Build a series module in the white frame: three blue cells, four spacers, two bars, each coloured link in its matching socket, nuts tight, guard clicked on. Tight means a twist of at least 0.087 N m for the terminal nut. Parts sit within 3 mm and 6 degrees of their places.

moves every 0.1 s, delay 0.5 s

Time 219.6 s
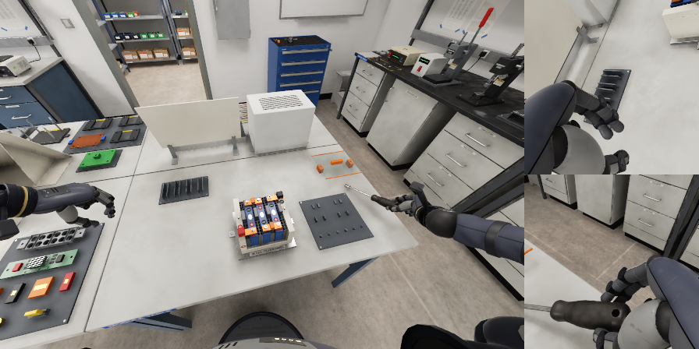C548 R619644344472586543584500554027t515526624i523568626m506569625r490540559l479540553e634559249 L392607310500600499447499415019t515470624i524436625m507436625r490460566l478461560e360558214

R499456501494499496500
R500460501495500497500
R499468501497500498500t500511498i500493498r500502499
R499480500498500499500
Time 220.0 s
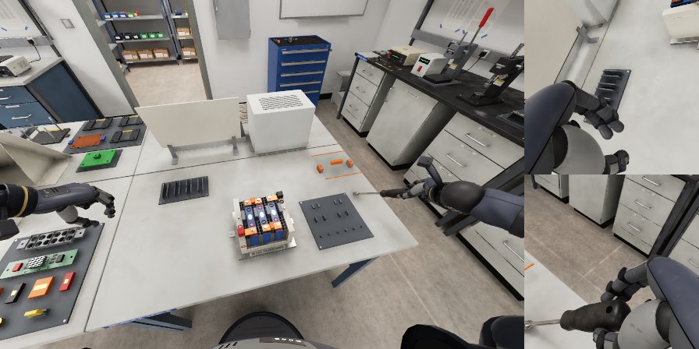C548 R619625344479592534584500554027t515527624i523568626m506568625r490541557l479541552e635552244 L392607310500600499447499415019t515470624i524436625m507436625r490460566l478461560e360558214

R500491500
hold
hold
hold
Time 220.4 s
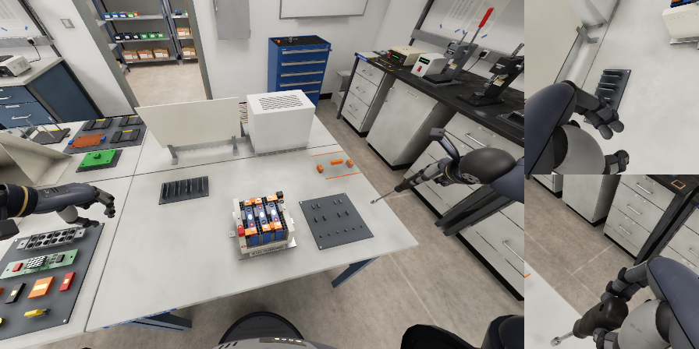C548 R619608344483595526584500555026t515527624i523568626m506568625r490542556l478542551e635550243 L392607310500600499447500415019t515470624i524436625m507436625r490460566l478461560e360558214

R486493503499495497500t503518495i498492498m500493498r500500501
R470486507498488495500t504523493i498489497m500491497
R455480510497482494500
R444476512496478493500t503523493i499487497m500489497r500500499
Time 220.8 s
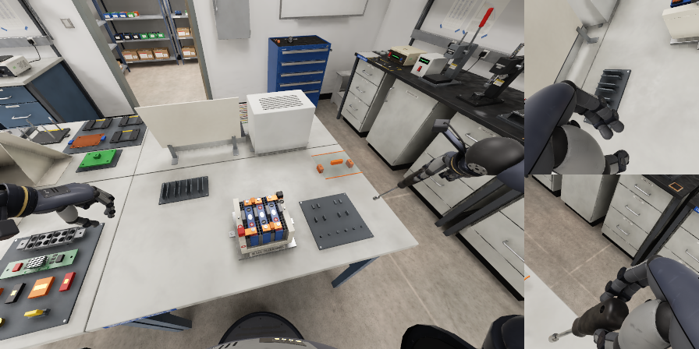C548 R619604344484596525584500555026t514526625i524567625m506568625r490543556l478542551e635550243 L392607310500600499447499415019t515470624i524436625m507436625r490460566l478461560e360558214

R439474513495475492500e491513541
R438474514494475493500e487511547
R438475514493475494500
R437478514493474495500
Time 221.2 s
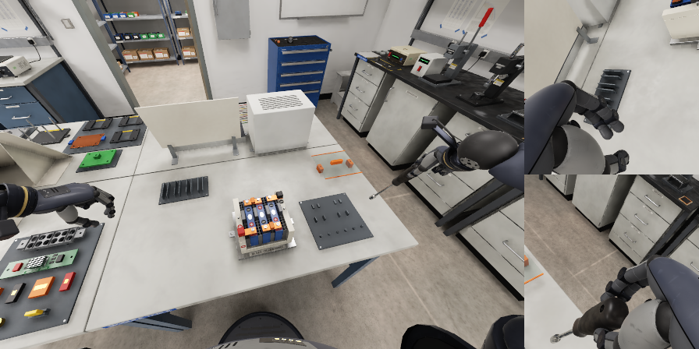C548 R610600346486597521576498564025t514527624i524568625m506567625r490543556l478542551e634551246 L392607310500600499447500415019t515470624i524436625m507436625r490460566l478461560e359558214

R436480514493474496500
R435484514492474496500
R434488514491473497500e462495550
R434492514491473498500
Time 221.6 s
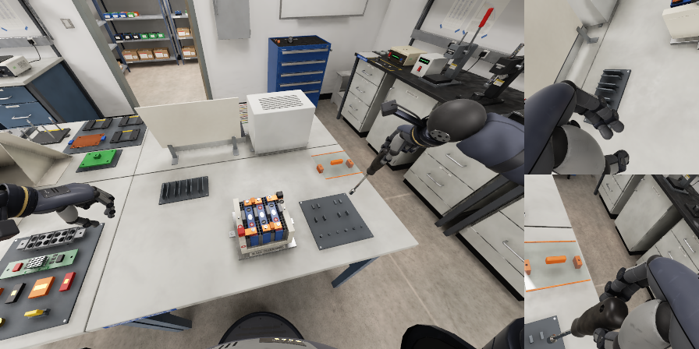C548 R584589351491599508547497588025t514527624i525567626m507567625r490543556l478541551e631557263 L392607310500600499447499415019t515470624i524436625m507436625r490460566l478461560e360558214

R434496514491473499500
R433500514490473500500t504524493i497488496
R432502515489473502500
R433505514489474502500
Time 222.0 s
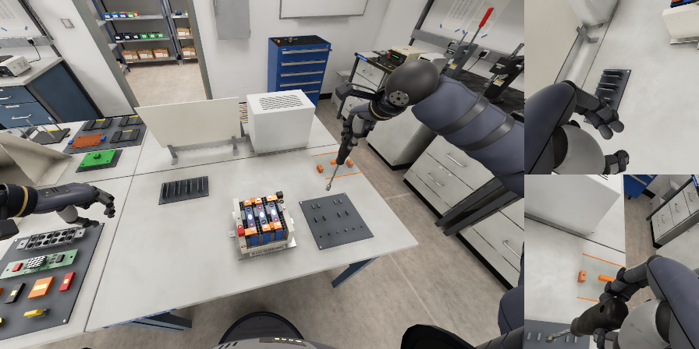C548 R556581357498600494509507599025t514527624i525567626m507567625r490543556l478541551e618559287 L392607310500600499447499415019t515470624i524436625m507436625r490460566l478461560e359558214

R435510513489475502500
R440513512489477503500
R454514509492483503500
R470514506495489503500
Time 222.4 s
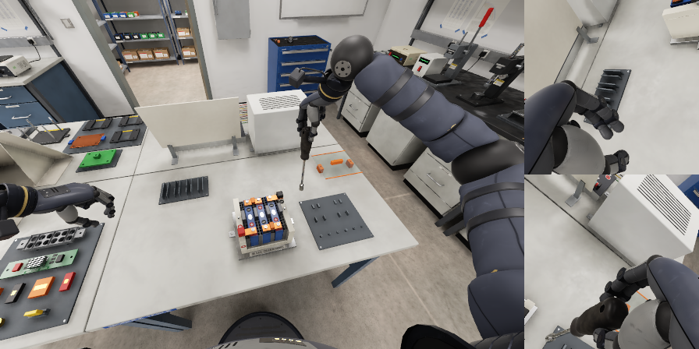C548 R527580363505597478468522592025t515527625i524567626m507567625r490543556l478541551e597557306 L392607310500600499447499415019t515470624i524436625m507436625r490460566l478461560e360558214

R487509503497494502500
R498503501
hold
hold
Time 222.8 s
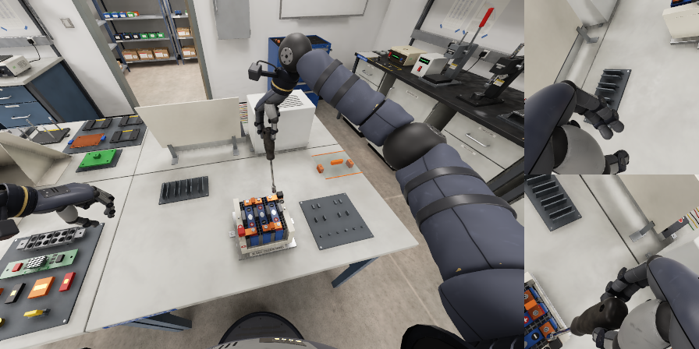C548 R499584368513593465437535569025t516527625i524567625m507567625r490543556l478541551e569556318 L392607310500600499447499415019t515470624i524436625m507436625r490460566l478461560e360558214

R501501498503499498500
R502503496504498496500
R502504496502499497500e506498499
R502505497
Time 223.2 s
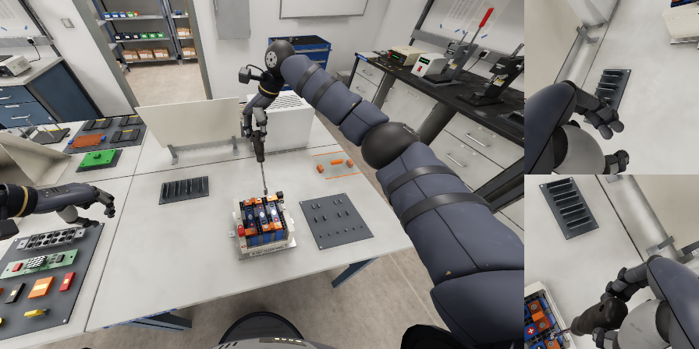C548 R494588369514591462431536563025t516527625i524567625m507567625r490543556l478541551e558557319 L392607310500600499447499415019t515470624i524436625m507436625r490460566l478461560e360558214

R502504498500500499500t502523492i499487496m499490496
hold
R500501500498500499500
R500501500496500499500
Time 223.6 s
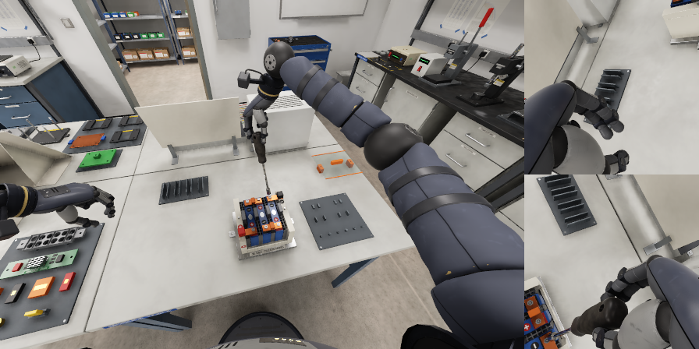C548 R495589368517592466431536563025t516527625i524567625m507567625r490543556l478541551e560557319 L392607310500600499447500415019t515470624i524436625m507436625r490460566l478461560e360558214

R499500501495500498500
R500500500496500497500
R504498493501500500500
R508494484507500503500
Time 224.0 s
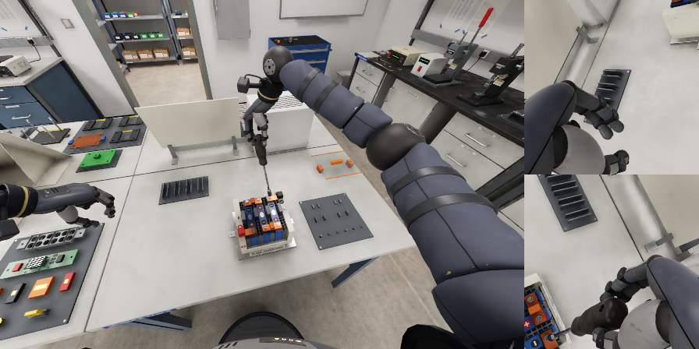C548 R495590368518592466432537563025t515527625i524567625m506566625r490543556l478541551e561557319 L392607310500600499447499415019t515470624i524436625m507436625r490460566l478461560e360558214

R513492476513500506500
R516492471516500508500
R518494468517500509500
R517497467518500509500
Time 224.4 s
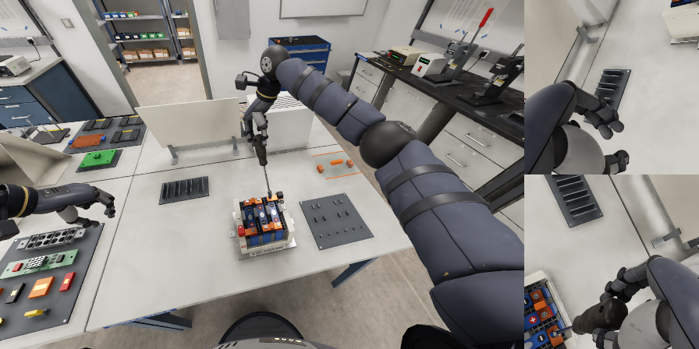C548 R495590367521590461433542561025t515526625i524567625m506566625r490543556l478541551e557556319 L392607310500600499447500415019t515470624i524436625m507436625r490460566l478461560e360558214

R512500473515499508500
R508503481510499506500
R504505491505500503500
R501506498
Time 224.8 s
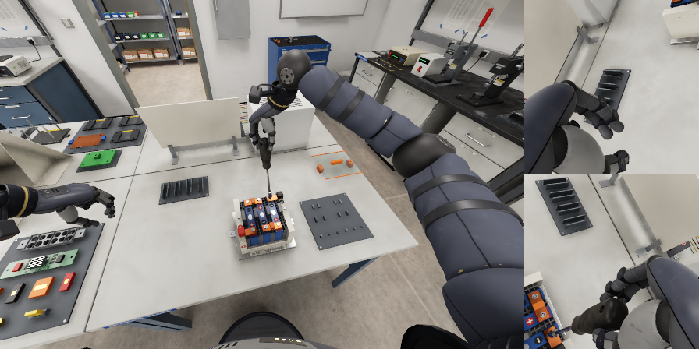C548 R500587358511598481430521568025t515526625i524567625m506566624r490543556l478541551e575561316 L392607310500600499447500415019t515470624i524436625m507436625r490460566l478461560e359558214

hold
hold
Rt502524493i498489497m500492498
hold
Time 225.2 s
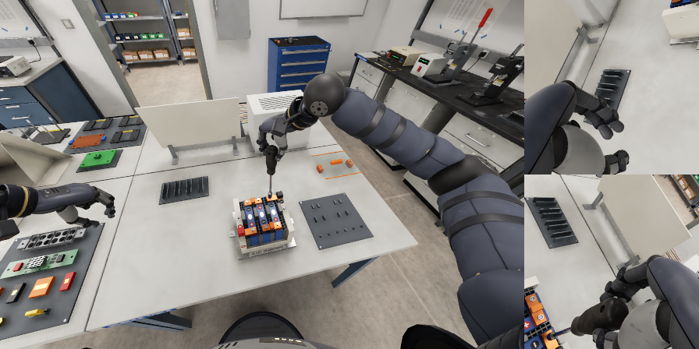C548 R504586348500600502428499569025t515526624i524567625m506566624r490543556l478541551e592567308 L392607310500600499447500415019t515470624i524436625m507436625r490460566l478461560e359558214

hold
R500503501
R500498501
R499492508497502499500
R498486518493506499500
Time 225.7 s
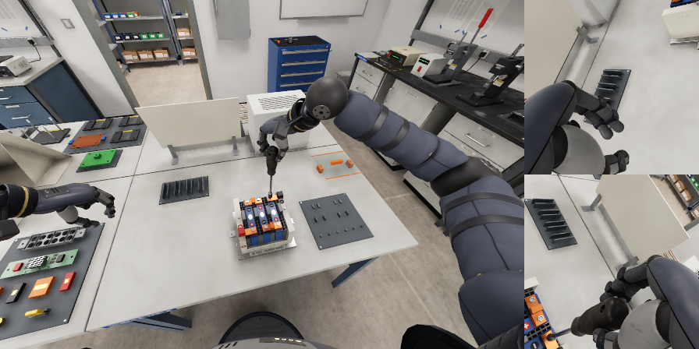C548 R504586348500600503428498570025t515527624i524567625m506566625r490543556l478541551e594567307 L392607310500600499447500415019t515470624i524436625m507436625r490460566l478461560e360558214

R496488524489509498500
R494495529486510497500
R494503532485511496500
R495508533485512495500i498487496m500490496
R496511530487511495500
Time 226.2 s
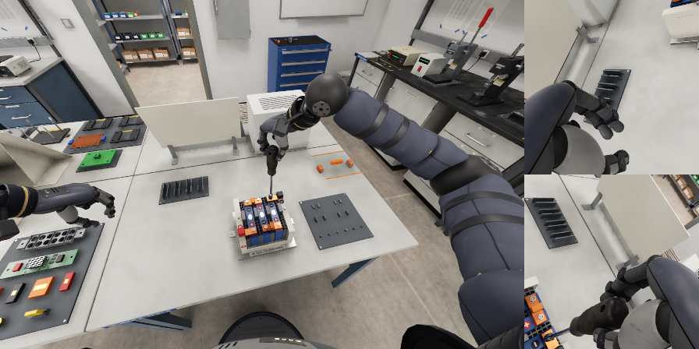C548 R504585349501600501429500570025t515527624i524567625m506567625r490543556l478541551e592566308 L392607310500600499447499415019t515470624i524436625m507436625r490460566l478461560e360558214

R496513526489509495500
R498510516493506496500e478490506
R500503506497503498500e492493502
hold
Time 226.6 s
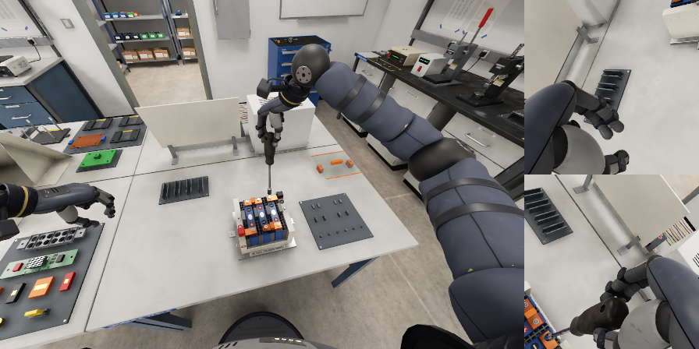C548 R503583360504598480441518578025t515527624i524567625m506567625r490543556l478541551e580561314 L392607310500600499447500415019t515470624i524436625m507436625r490460566l478461560e360558214

hold
hold
hold
R495500499500495500500
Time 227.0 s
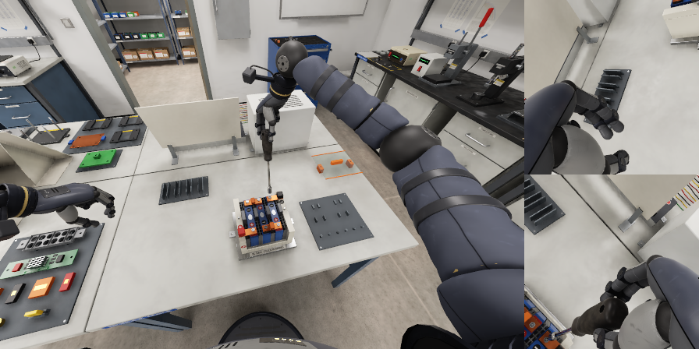C548 R501588370507592462453536581025t515527625i524567625m506567625r490543556l478541551e567557318 L392607310500600499447499415019t515470624i524436625m507436625r490460566l478461560e360558214

R491500498500490500500
R489499497500488500500
R490499497500488500500
R491500498499489500500
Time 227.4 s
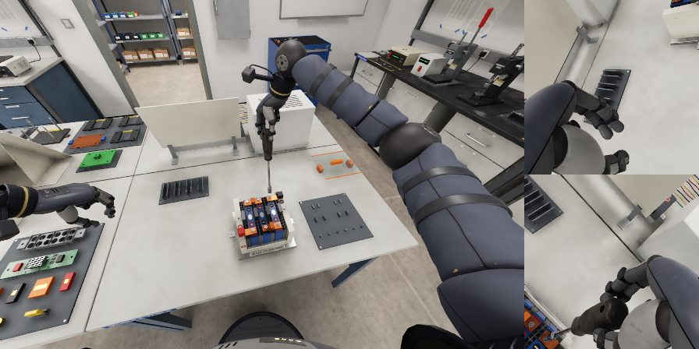C548 R501587371506592462454536581025t515527625i524567625m506567625r490543556l478541551e567556318 L392607310500600499447500415019t515470624i524436625m507436625r490460566l478461560e359558214

R492500498499490500500
R495499499499494500500
hold
hold
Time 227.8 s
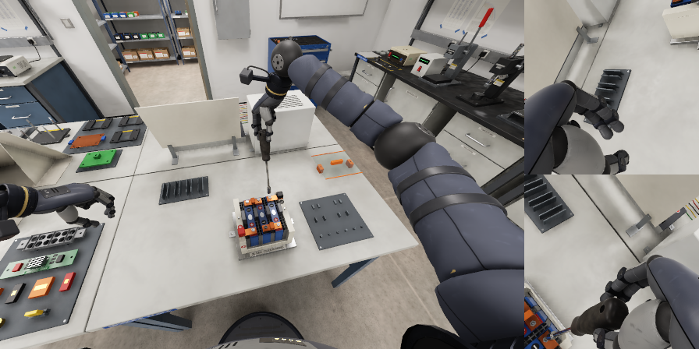C548 R498587370511592463445536575025t515527625i524567625m506567625r490543556l478541551e564556319 L392607310500600499447500415019t515470624i524436625m507436625r490460566l478461560e360558214

hold
R500502498500499500500
R501505496
R501506496500499500500
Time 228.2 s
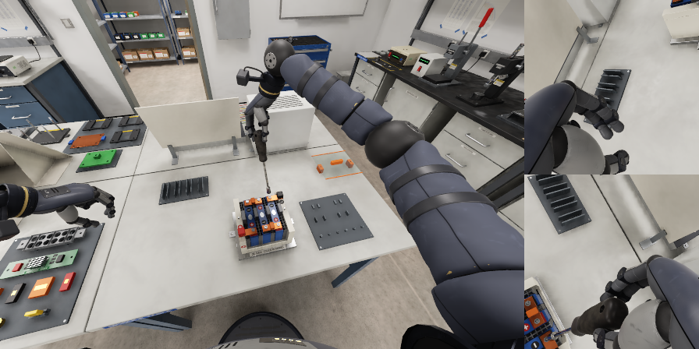C548 R495587370516592464435537566025t515527625i524567625m506567625r490543556l478541551e560556319 L392607310500600499447500415019t515470624i524436625m507436625r490460566l478461560e360558214

R502506497
R502504498
R501503499
R500501500498500499500
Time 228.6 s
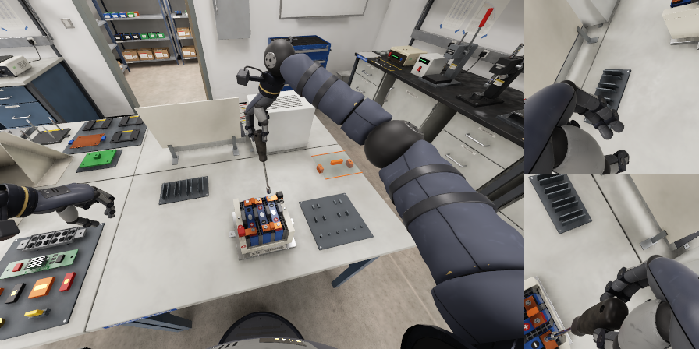C548 R495588369516592464434537566025t515527625i524567625m506567625r490543556l478541551e560556319 L392607310500600499447500415019t515470624i524436625m507436625r490460566l478461560e360558214

R500501500496500498500t504524493m499491497
R499501501495500498500
R500501500495500498500
R504498492501500500500
